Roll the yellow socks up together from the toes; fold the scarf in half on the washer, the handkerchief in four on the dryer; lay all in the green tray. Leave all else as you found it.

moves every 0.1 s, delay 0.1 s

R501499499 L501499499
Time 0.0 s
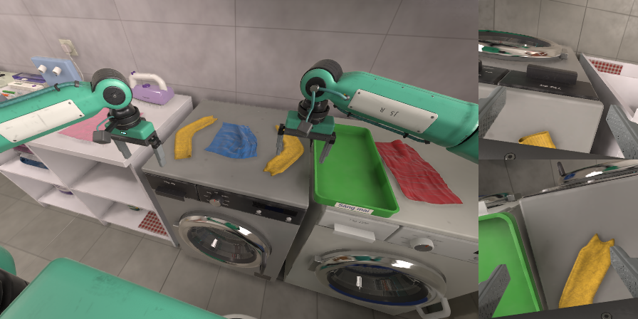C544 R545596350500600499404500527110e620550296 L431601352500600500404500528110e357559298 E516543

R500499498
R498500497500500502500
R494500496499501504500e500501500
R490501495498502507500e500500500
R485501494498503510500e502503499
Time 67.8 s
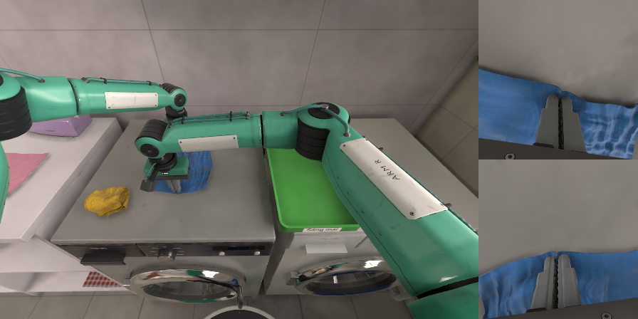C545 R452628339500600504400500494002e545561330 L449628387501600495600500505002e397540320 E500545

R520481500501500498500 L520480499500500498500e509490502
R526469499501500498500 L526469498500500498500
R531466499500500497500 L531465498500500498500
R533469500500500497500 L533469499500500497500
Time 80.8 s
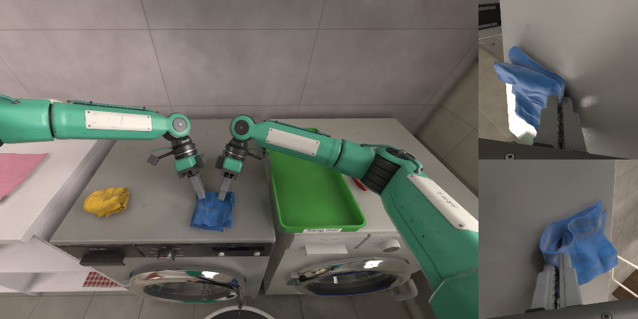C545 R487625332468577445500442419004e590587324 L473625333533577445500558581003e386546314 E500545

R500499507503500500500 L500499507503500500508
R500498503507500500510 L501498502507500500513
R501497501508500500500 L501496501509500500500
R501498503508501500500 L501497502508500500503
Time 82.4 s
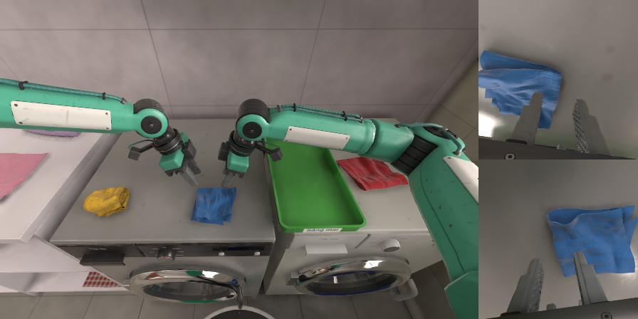C545 R492609336467595501500501400034e602568324 L468610337533594500500500600034e372525297 E500545

R504492493 L497493494
L500498498
hold
hold
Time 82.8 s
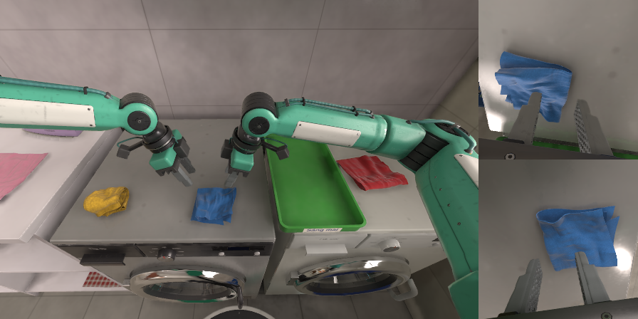C545 R494606334467595500500500400037e603568324 L467607335533594500500501600037e371525295 E500545

hold
hold
R499506501501500500503 L503506501500500501503
R497514503501500500506 L507513503500500501506
R495522506500501500500 L510521506500501500500
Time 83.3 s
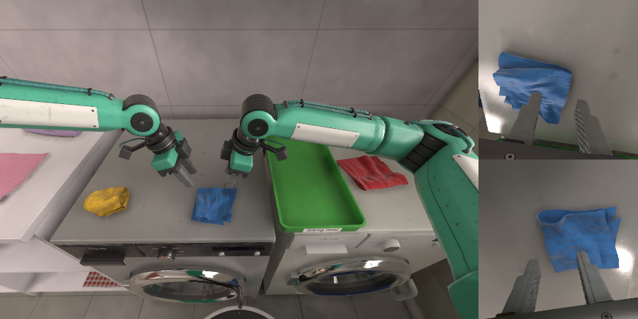C545 R493610335468595501500501400043e602569324 L469610336532595499500501600037e373526298 E500545

R493527508e492511502 L512527508501501500507e516509519
R493527507500501499500 L512528507501501501500e519508520
R495525505 L510525505e516510517
R497522503 L506521503e510511512
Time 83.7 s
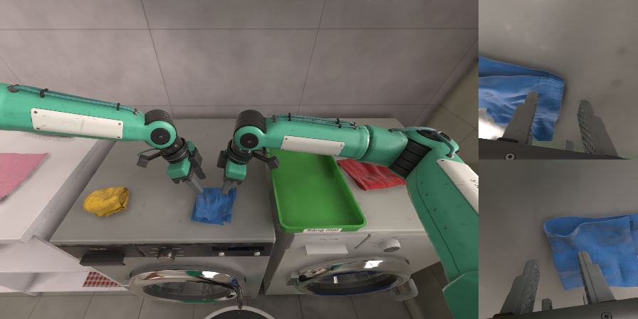C545 R490622338469595501499500400043e599574324 L473622339531595499501500600044e379530305 E500545

R499518501 L503517500e505510508
R501513499 L500512500e505508506
R501508498500501500486 L500509499500500500485
R501506495 L500506495
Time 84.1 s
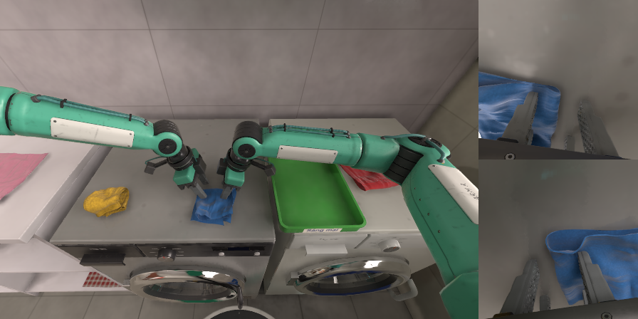C545 R489627338468595501498500400031e599577324 L474627339532595499502500600032e381533308 E500545

R500505494501500499484 L499505494500500500483
R500506492 L499506492
R500506492500500500493 L499506492501500501492e497507500
R501506490499500500493 L499506489500500501492
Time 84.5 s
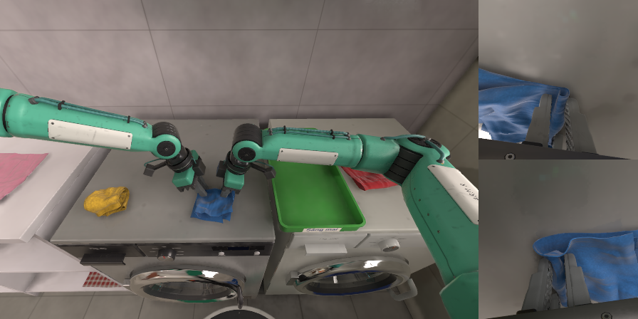C545 R489627336468595501498501400007e599578324 L474627337532595500502500600009e379533307 E500545

R501505491 L499506489
R501506493500500499500
hold
R501506497 L499507497
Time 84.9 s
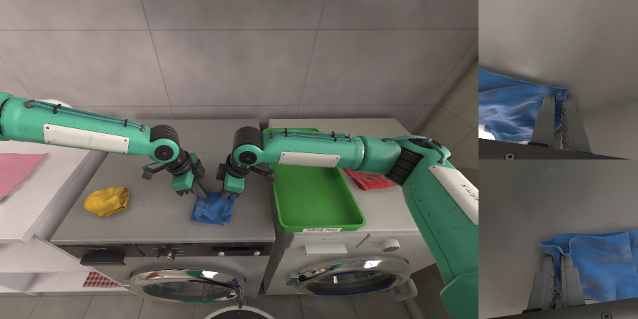C545 R489627334468595502498501400007e599578324 L474627335532595500501500600008e379534307 E500545

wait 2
R501501495 L499501494
R501494491 L499494490
R501481487 L500481487
R503468484500500500495 L502469484e497483491
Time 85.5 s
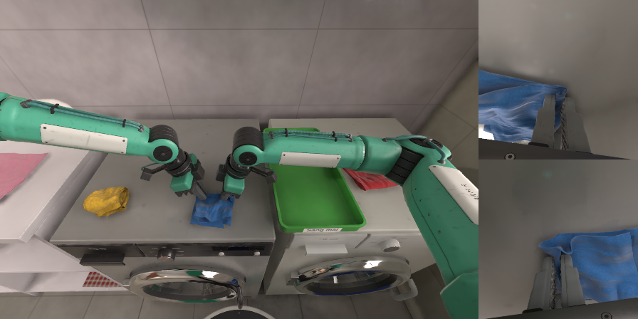C545 R489625331468595501498500400005e599576324 L474625332531595499501501600008e377532304 E500545

R509462485 L508462485e502479493
R516461488 L516460488e507479497
R522459491 L522459491e514480501
R526460493 L527460493e518479504
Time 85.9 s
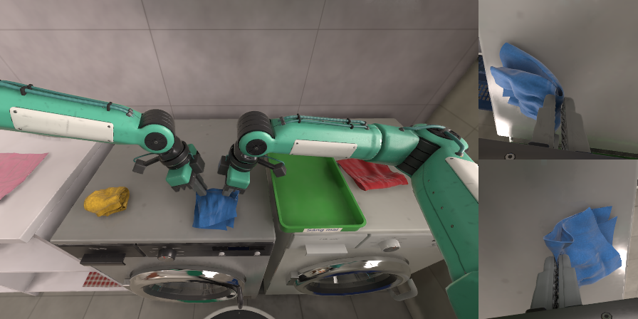C545 R494608326468595501498501400003e605567323 L479609327532595499501500600008e380522302 E500545

R531463496 L531463495e522480507
R535468498 L535468498e528482511
R539475502 L540475502e535486515
R543481506 L544482505e540489518
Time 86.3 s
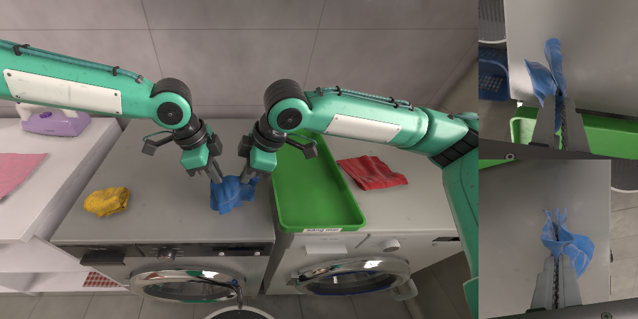C545 R508593325468595501498501400003e619560316 L493593326531595499501500600008e392513306 E500545

R546488508 L546488507e543493519
R547492509 L547492508e545496518
R548496510500499499500 L547496509e546499517
R547498511 L547498510e546502516
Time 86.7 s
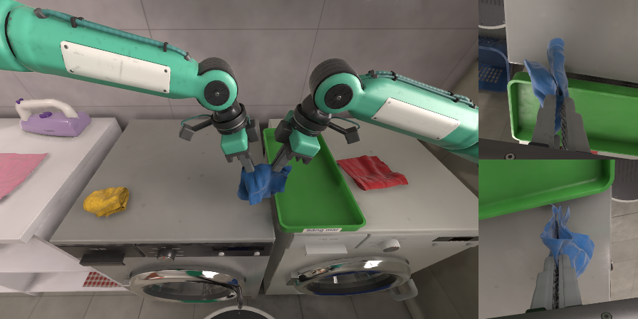C545 R529588329468595501498501400003e635559303 L513588330531595499502500600008e412510314 E500545

R547499511500499500500 L547499511500499500500e547504515
R547500511 L547500510e546506512
R544503510 L544503509501499499500e544508510
R540507509500499499500 L540508508e539511509
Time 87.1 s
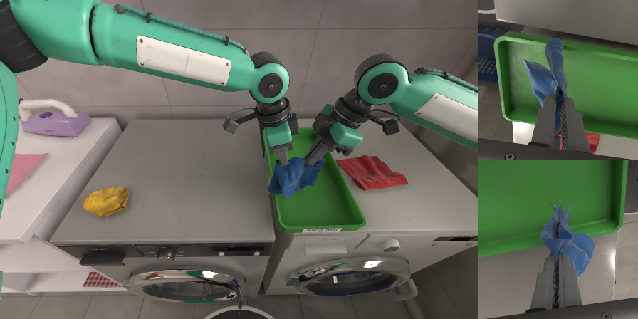C545 R550588334468595501500500400003e646561289 L534588335530595499501501600008e432511319 E500545

R532515506 L532515506e534514508
R523521503 L523521503e526515507
R514519501 L514519501e518512505
R507514500 L507514501500499499500
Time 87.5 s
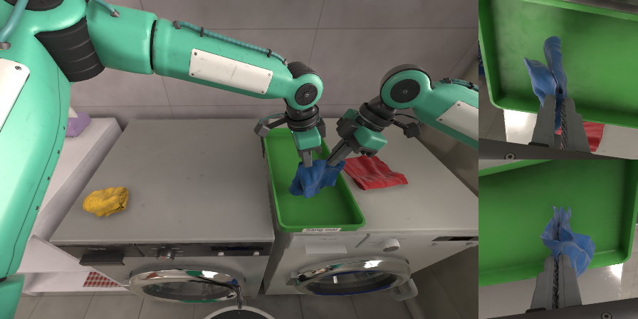C545 R563596337468595500500500400003e651563280 L547596338531595500500500600008e444517322 E500545

R502512502498500500500 L502512502498499499500
R500513507496500500500 L499513506496500500500
R499518513493500500500 L499518513493500500500
R499523518490500500500 L499523518490500500500
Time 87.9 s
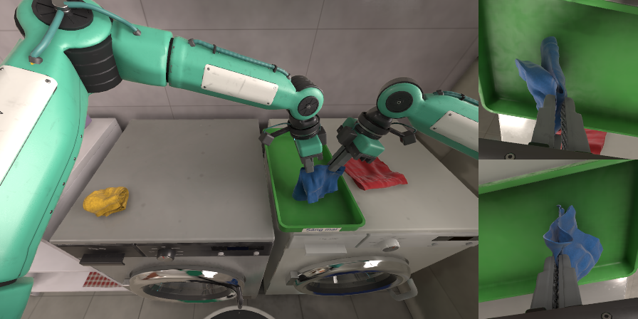C545 R565602340468595496501496400003e650566283 L549602341531595495500505600008e445525326 E500545

R499525522487500500500 L499525522488500500500e507541512
R499524523486500499500 L500524523486500499500e511543510
R499522523486500499500 L500522522485500499500e516544508
R499521522486500500500 L499520522485500500500e519542504
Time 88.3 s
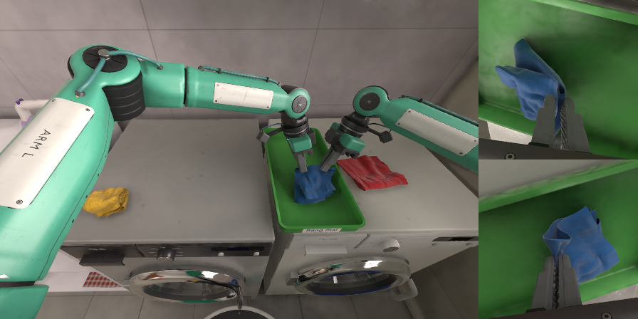C545 R565613350469592477501476403003e641571294 L549614350531592476500525597008e449543329 E500545

R499519520486500500500 L499519520487500500500
R499516517488500499500 L500517517489500499500
R499512512491500499500 L499512512491500500500
R499507507495500500510 L499507508495500500504
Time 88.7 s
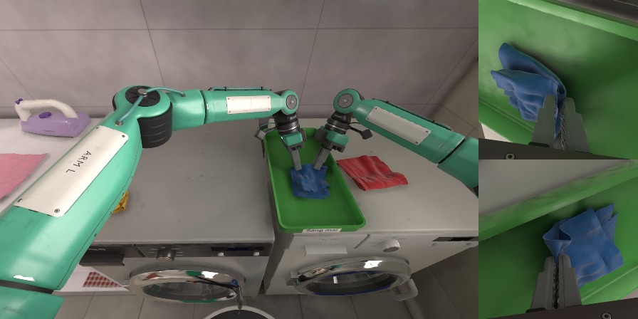C545 R565622358469586459501457410003e632575303 L549623359532585458500544590007e458557329 E500545

R499502504500501500508 L499502504500500500500
R499498502504500500500 L499499501504500500500
R499497500504500500500 L499498499504500500500
L499498499
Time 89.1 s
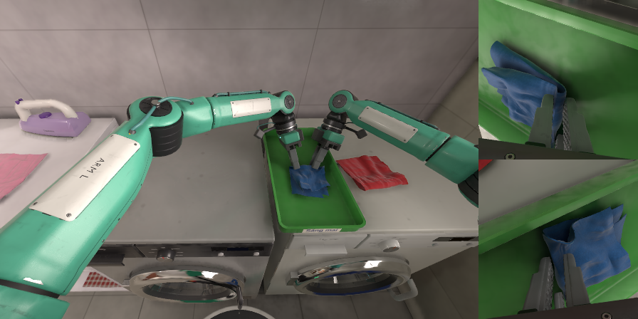C545 R565623361469586459501457410013e631575304 L549624361531585459500544590011e458558329 E500545

hold
hold
hold
hold
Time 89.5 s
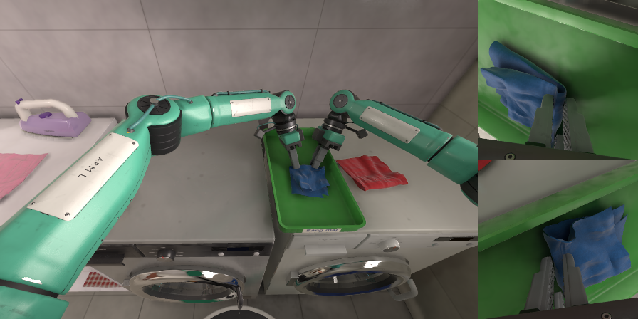C545 R564623361468586460500458409011e632575303 L549624361531586459500543590011e458558329 E500545

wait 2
R498499499 L497499499
hold
R498499499
hold
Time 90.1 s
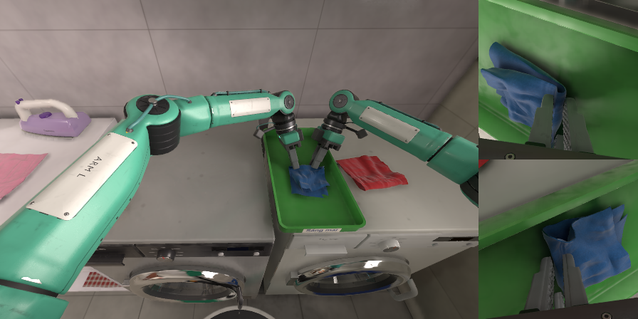C545 R564623361468586460501458409011e631575304 L548624361531586459500543590011e458558329 E500545

hold
R499498500503500500511 L499498500503500500510
R499497501506500500514 L499498501506500500513
R500498502507500499500 L499498503508500500500
R499499505509500500504 L499499504509500500505e499490500
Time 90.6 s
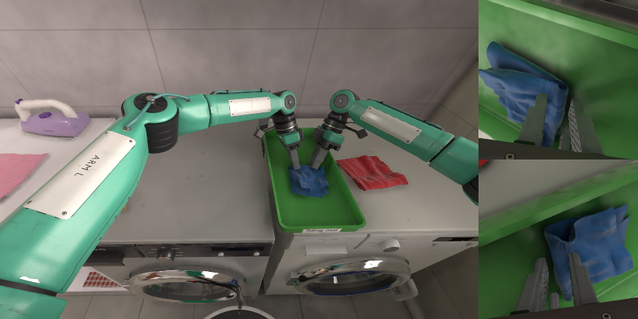C545 R564623361469588465501463407025e633575302 L548623362531588464500538593024e456555329 E500545

R500498509514500500500 L498499508514500500500e496484500
R501495510519500500505e512494489 L498495510519500500504e490479499
R503485505519500500500 L495485505519499500500e487472499
R506475498517500500500 L491475498517499500509e483465497
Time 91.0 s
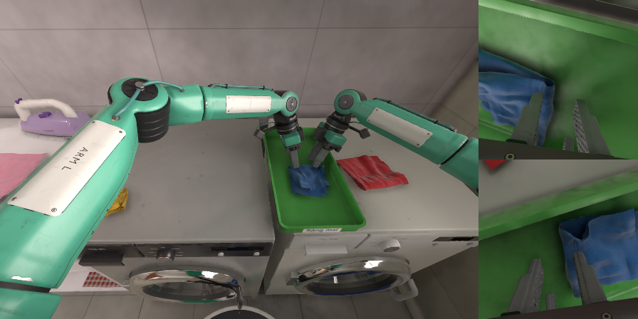C545 R565621365469594486501485401034e639572297 L548622366531594485500515599033e451544329 E500545

R510469489512500499500 L485470489512500500500e479464495
R515468482506500499503 L478469482506500500512e475466494
R519474483502500499500 L469476481501498501500e470473494
R521481487501499498500 L460483483499497502512e466479494
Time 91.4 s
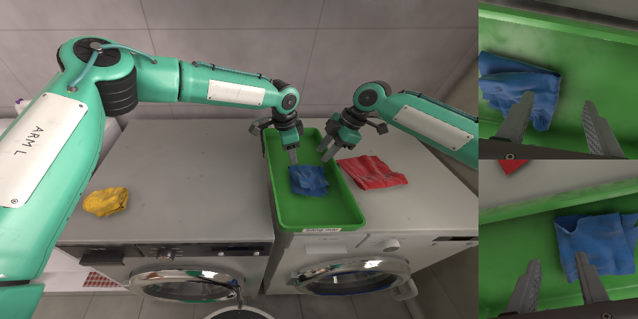C545 R571608361469595501500501400037e647567288 L540609361531595500499500600054e439528327 E500545

R522488490500499497500 L454490485498497503500e463484493
R523491493500499497500 L449494487498496504512e461487491
R525493494500499497500 L447497487498495504500e460489490
R524493494500499497503 L448497487498495504512e461489488
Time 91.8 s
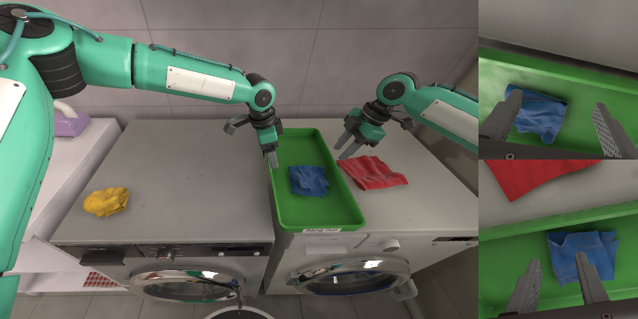C545 R581603357473596501502501400037e651564281 L520605354527596500493502600078e422520322 E500545

R524493494500499496500 L448498488499495504500e462491487
R524494494500499496500 L448498488499496504512e462493485
R524495494500499496500 L447498487498496504500e462494483
R524495495500500496500 L447498487498495504505e461495481
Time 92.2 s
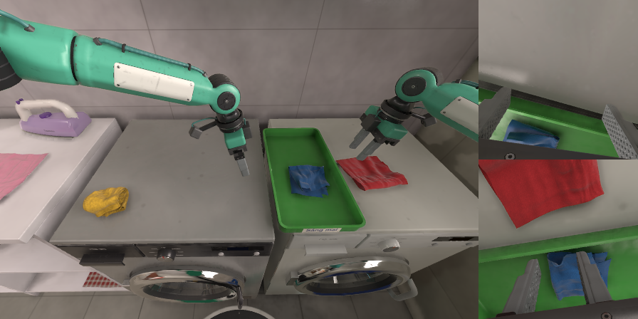C545 R592601355478598500504501400040e654563276 L498605349522598500485503599102e404516314 E500545

R524495495500500496500 L448499488499495504500e463497480
R524495494500499496500 L448499488499495504500e464498479
R525496494500499497500 L448499488499495504500e464499477
R524496494500499497500 L448499488499496504500
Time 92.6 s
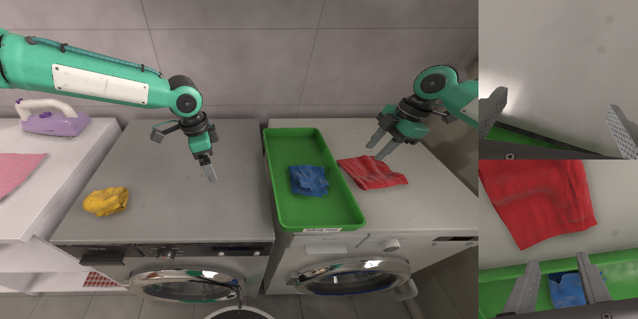C545 R604600353484599500505501400040e656561271 L475604343517599500477504597107e387515304 E500545

R524496494500499496500 L448500487499496504500e459515475
R523496494500499496500 L448500488499495504500e459520474
R523496495500499496500 L448500488499495504500e460524472
R524497495501499496500 L448500488500495504500
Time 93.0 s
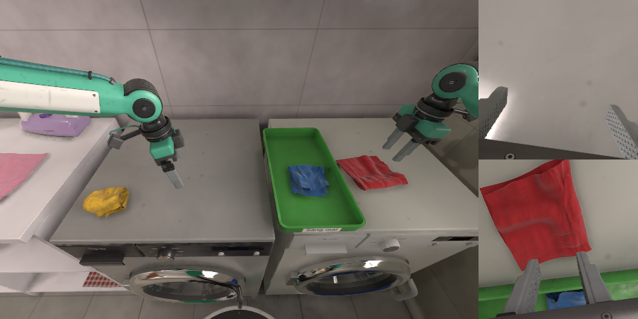C545 R615598351489599500506501400040e658561266 L452604338511599500470504595107e368522291 E500545

R524497494500499497500 L448501488500495504500e465523467
R524497493500499497500 L449501487499495504500e467526466
R524498494500499496500 L449502488499495504500e472523465
R525499495500500496500 L449502488500496504500e474525463
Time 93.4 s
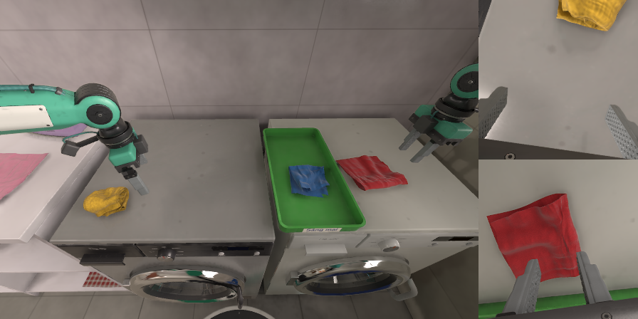C545 R626598349494600500508501400040e660560261 L430605332506600500463503593107e353533275 E500545

R523499495500499496500 L451502488500496504500e477527464
R521499494500499497500 L455502489500496503500e483522467
R516499496500500498500 L466502492500497503500
R511499498500500498500 L478501495500498502500
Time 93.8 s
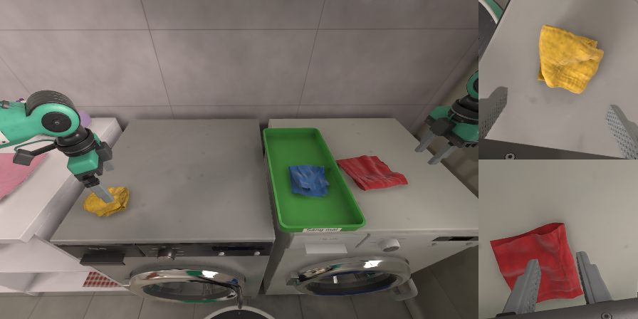C545 R636597347499600500509500400040e661560258 L409606328502600500457501590107e345543260 E500545

R505500499 L489500498
hold
hold
hold
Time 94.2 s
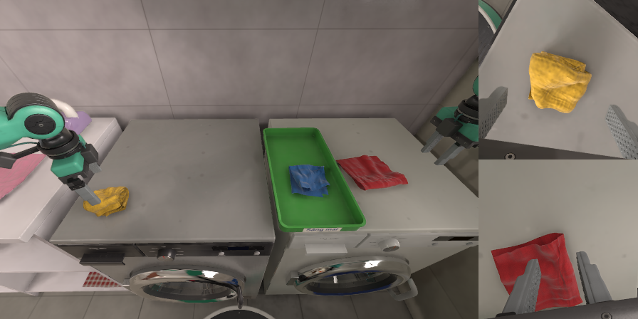C545 R638598347500600500509500400040e661560258 L405607327500600500456500590107e344544258 E500545

hold
L500499499500499500500
L501500499
hold
R500499499
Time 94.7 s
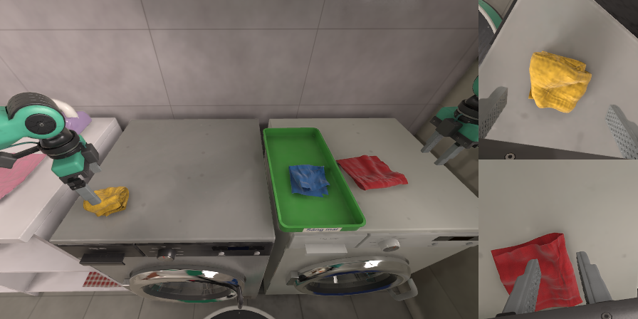C545 R638597347500600500509500400040e661560258 L406607327500600500455500589107e344544258 E500545

hold
hold
L499507499
L498515499
L498523500
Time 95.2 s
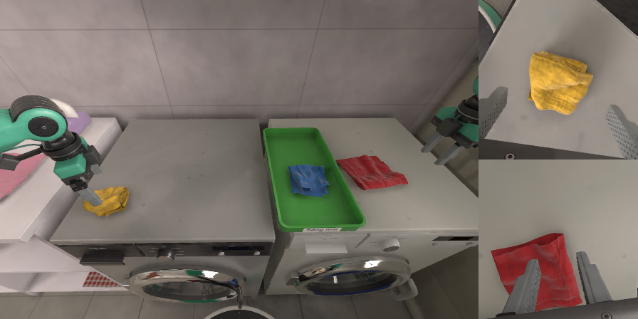C545 R638597347500600500509500400040e661560258 L405610327500600500455500589107e344545258 E500545

L499528500
L500530500
L500529499
L500523499
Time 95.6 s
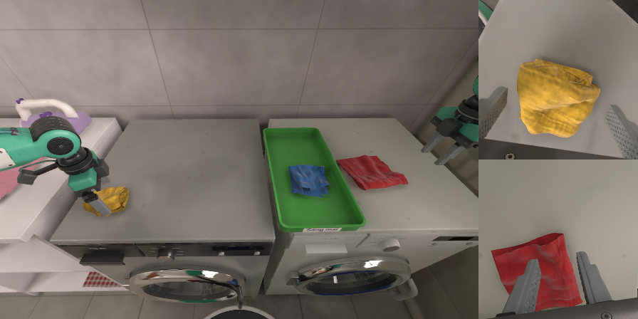C545 R638597347500600500509500400040e661560258 L405623327500600500455500589107e344548260 E500545

L499516499500500500476
hold
L500500499501500500460
L500499500501500500476
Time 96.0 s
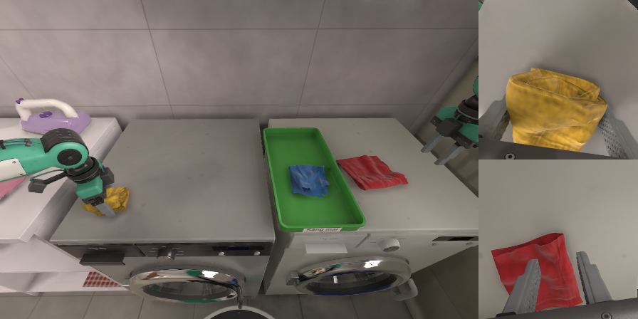C545 R638597347500600500509500400040e661560258 L405627327500600500455500589066e344549261 E500545

L500500500500500500490
L500499499500500500490
L500499499500500500490
L500499499500500500490
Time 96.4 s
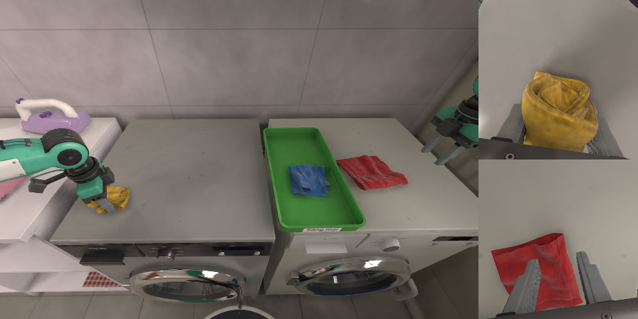C545 R638597347500600500509500400040e661560258 L405627327500600500455500589046e344549261 E500545

L500500499500500500490
L500498499500500500490
L499495499500500500490
L499491499500500500490
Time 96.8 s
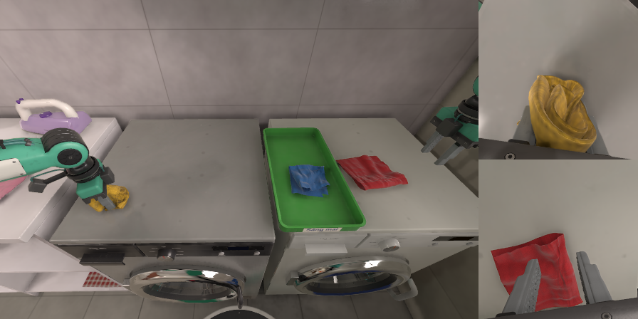C545 R638598347500600500509500400040e661560258 L405627327500600500455500589027e344549261 E500545

L500486499500500500490
L500476499
L500466499500501500496
L500462498
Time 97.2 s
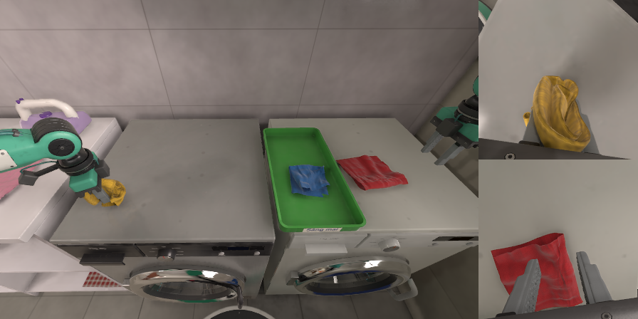C545 R638597347500600500509500400040e661560258 L405617327500600500456500590018e344547259 E500545

L500464498
L500473499
L499482499
L499491499
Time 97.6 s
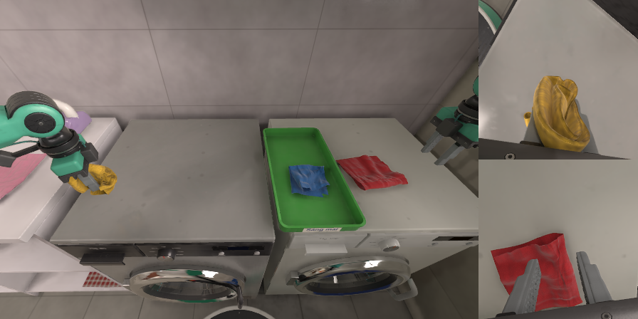C545 R638598347500600500509500400040e661560258 L405604327500600500456500590018e344546258 E500545

hold
hold
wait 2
B500498498
B500497495
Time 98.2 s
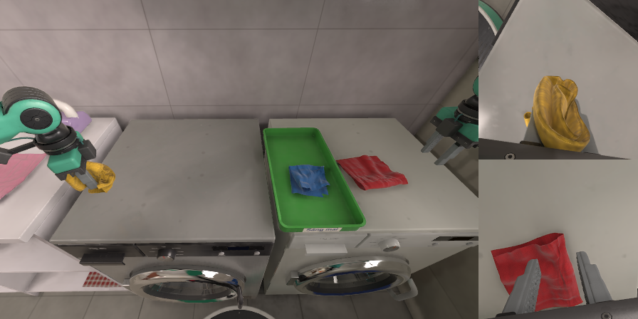C545 R638597347500600500509500400040e662560258 L405604327500600500456500590018e344545258 E500545

B500495493
B500494492
B500493490
B501492488
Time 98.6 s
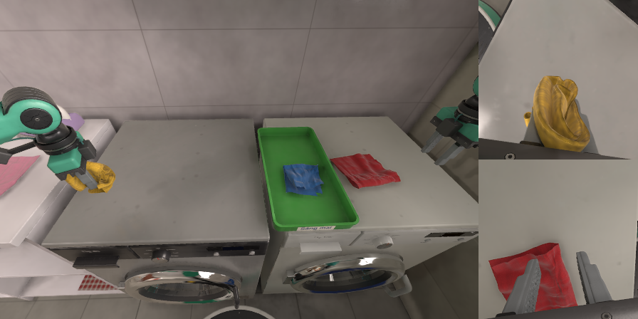C545 R638597347500600500509500400040e661560258 L405604327500600500456500590018e344546258 E500545

B501491487
B500490487
B500490486
B500490486
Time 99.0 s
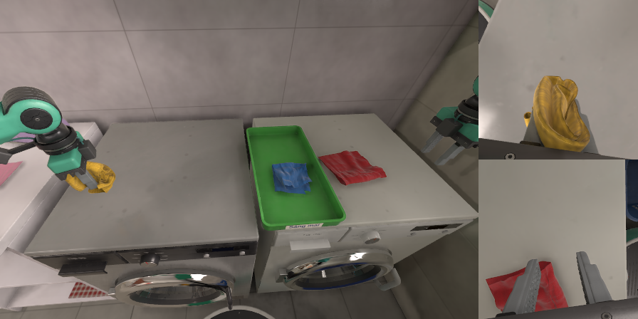C545 R638597347500600500509500400040e661560258 L405604327500600500456500590017e344546258 E500545

B500490486
B500490487
B501491488
B501492489
